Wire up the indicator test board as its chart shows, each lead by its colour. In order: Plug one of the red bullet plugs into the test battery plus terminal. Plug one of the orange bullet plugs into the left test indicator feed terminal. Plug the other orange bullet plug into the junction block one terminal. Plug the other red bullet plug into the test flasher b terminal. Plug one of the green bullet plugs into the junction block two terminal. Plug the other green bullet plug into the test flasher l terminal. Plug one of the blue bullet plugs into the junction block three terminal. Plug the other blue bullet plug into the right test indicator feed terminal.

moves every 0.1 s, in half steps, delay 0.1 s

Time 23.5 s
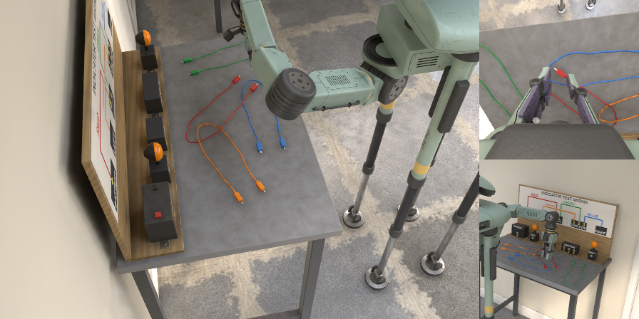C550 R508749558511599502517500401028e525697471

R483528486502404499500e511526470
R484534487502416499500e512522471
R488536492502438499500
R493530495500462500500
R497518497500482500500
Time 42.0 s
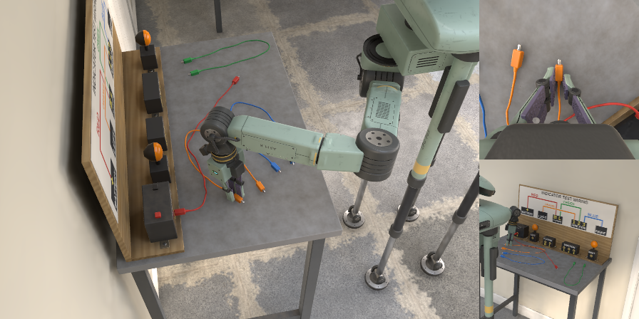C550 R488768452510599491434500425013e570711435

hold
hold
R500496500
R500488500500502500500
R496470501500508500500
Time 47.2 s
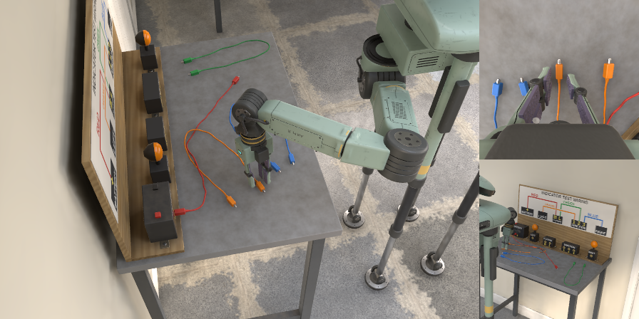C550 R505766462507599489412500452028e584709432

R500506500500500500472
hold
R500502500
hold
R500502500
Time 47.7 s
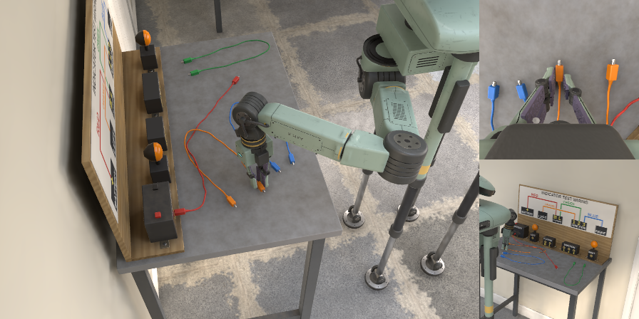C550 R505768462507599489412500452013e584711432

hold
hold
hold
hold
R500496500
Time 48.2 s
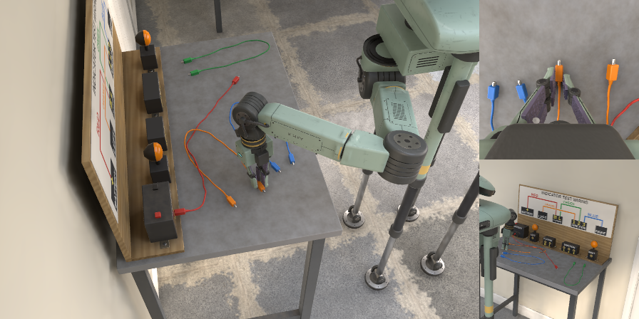C550 R505768462507599488412500452012e584711432

R500488500500502500500
R493470501500508500500
R484454503500516500500
R464440507500538500500
R445436510500562500500
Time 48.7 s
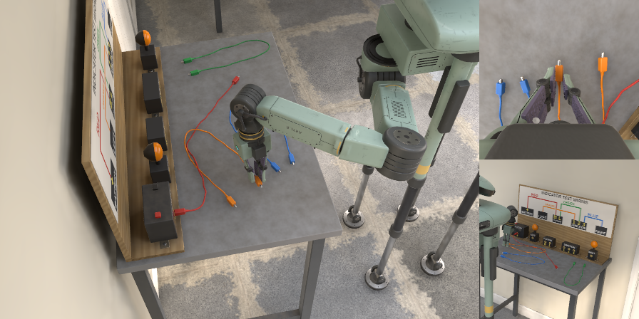C550 R503760462505599488408500461012e583708433

R426448516500584500500
R415468518497596500500
R408486518497602503500
R408498518497602503500
R408506518500604503500
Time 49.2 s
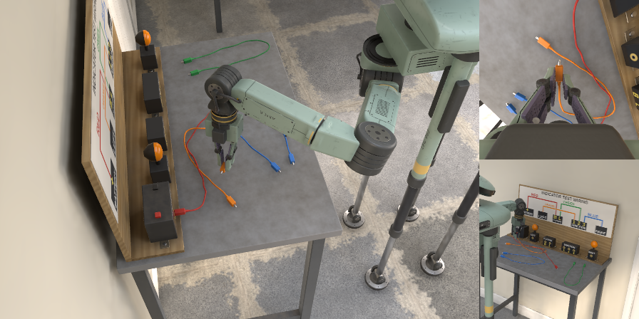C550 R481750467495599488409500542012e567708437

R408512518500604503500
R416524516498594504500
R426534516498582504500
R449536512500558503500
R471530506498536501500
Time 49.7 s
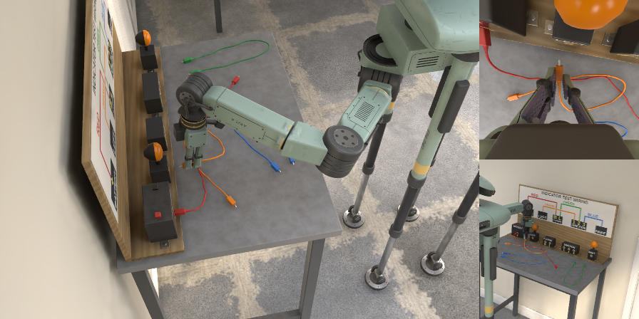C550 R459756471486599496473500596012e551715441

R487518500498516501500
R496510501
hold
R500502500
hold
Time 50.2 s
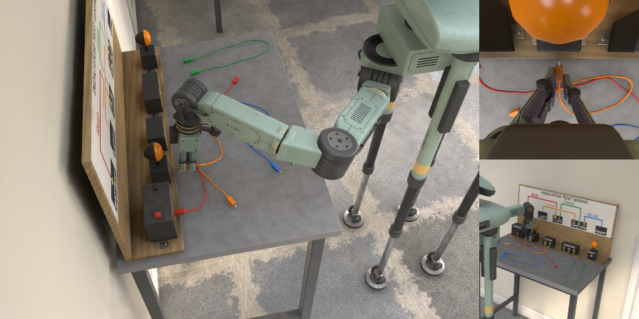C550 R457760472485599497484500599012e548718442

hold
R493500498
R486500496
R482500497
R482498497
R480498496
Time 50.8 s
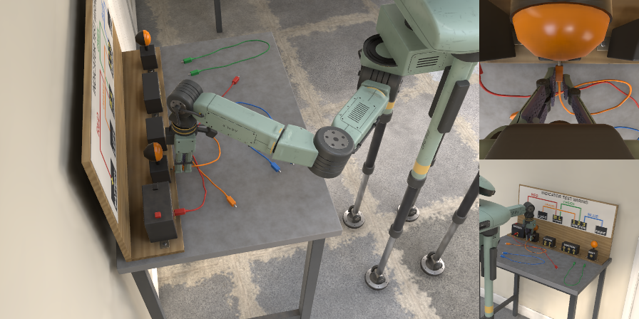C550 R454760471486599497484500599012e547718443

R478500495500500503500
R479500497
R480500496
hold
hold
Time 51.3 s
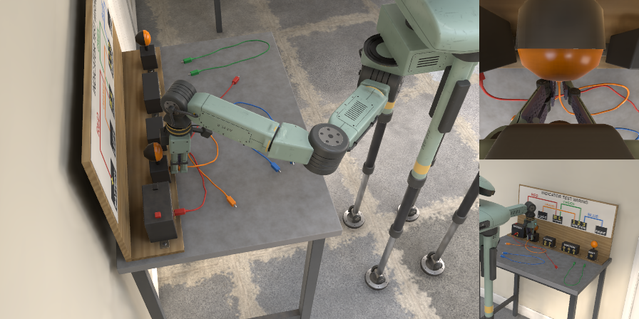C550 R451759471487599498484500599012e544718445

R496500498
R503502500
R504500499
hold
R503500500
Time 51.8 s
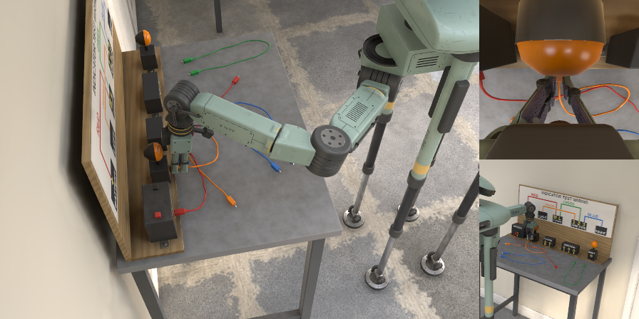C550 R451760471484599497483500599012e545718444

hold
R503500500500500500516
hold
hold
hold
hold
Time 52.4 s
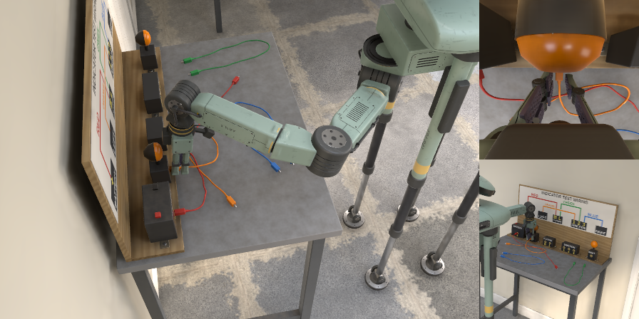C550 R452760471484599497483500599026e545718444

hold
R500498500
R500494500
R502488499500498500500
R506476495502488499500
R515466490502474499500
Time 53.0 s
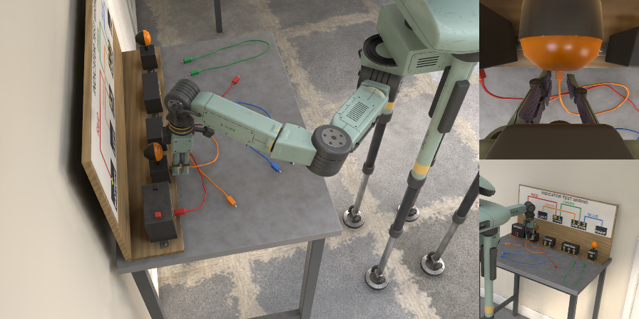C550 R452758471484599497483500599028e545717444

R530466482499452498500
R542474475499430498500e525480489
R551484467502410499500
R557494462502398499500
R560498462502398499500
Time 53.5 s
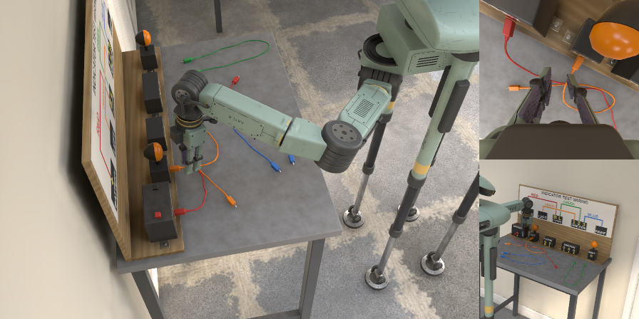C550 R461751465488599491435500576028e551712442

R561500464502394499500e545460491
R562504462502394499500e544456494
R562508462502394499500e543472492
R555520466503406500500
R543530474502422499500
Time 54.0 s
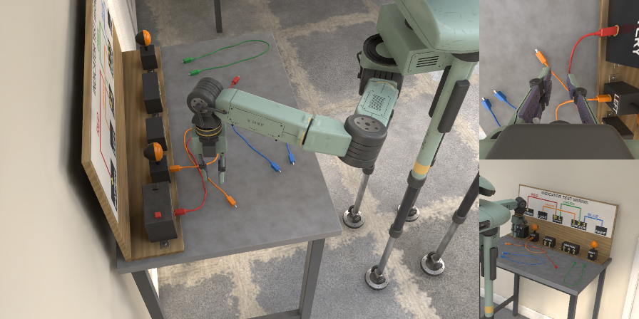C550 R478752455501599486401500488028e563704439

R530532482502444499500
R518528487500466500500
R510518494500484500500
R503508497
hold
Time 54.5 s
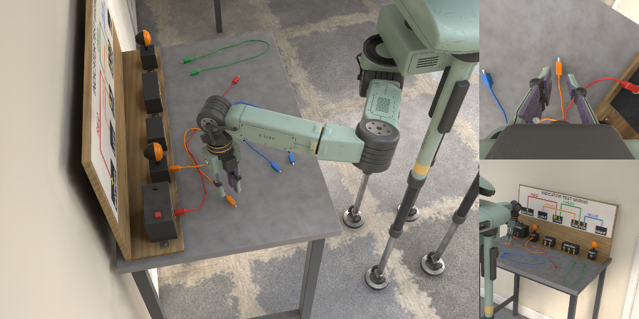C550 R485759450507599489416500445028e569705437

R500502500500500500500
R500500500
hold
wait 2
R500502500
R500508500500498500500
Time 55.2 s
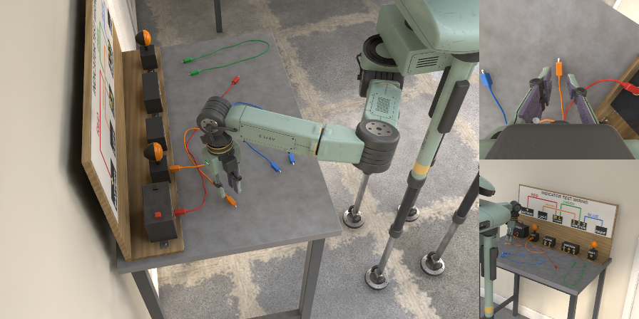C550 R485759450507599489416500445028e569706437

R500522500500496500500
R499532498500496500500
R499536498500496500500
R500532500
R500518500
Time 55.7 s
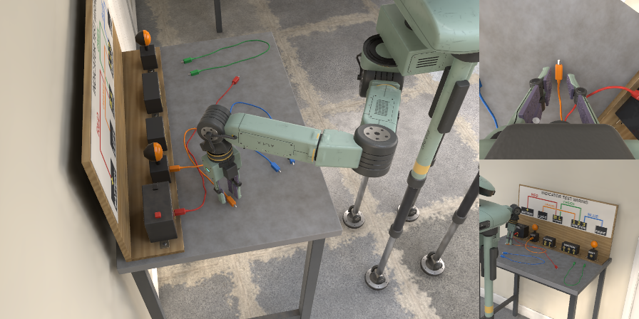C550 R485766450507599489418500442028e569708436

R500506500500500500472
R500502500
R500504500
hold
hold
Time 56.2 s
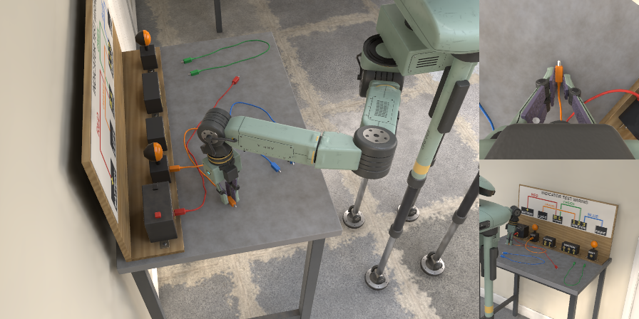C550 R485768450508599489418500442013e568710436

hold
hold
R500496500
R498490501
R497470508500506500500
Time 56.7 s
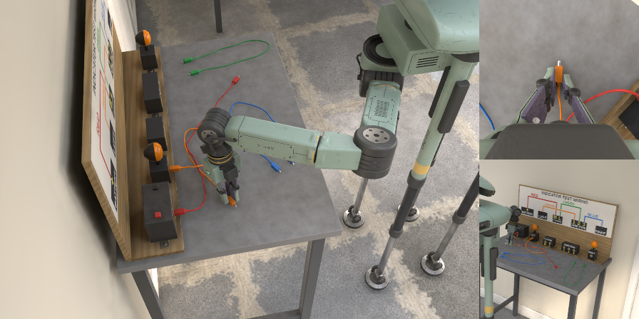C550 R485768450508599489418500442012e568709436

R491452521500514500500
R481438545500528500500
R469434571500546500500
R457450595499562498500
R449470612499572498500
